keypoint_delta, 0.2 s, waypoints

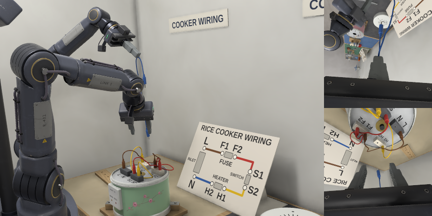R -94 287 1201, 6 82 57, -100 0 9, 49. L -94 19 1272, 62 64 -44, 58 0 82, 0. Base. Camera 606, -1 17 98, 100 7 0

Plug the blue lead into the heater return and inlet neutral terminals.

L500500500503500504497500496 B500500500
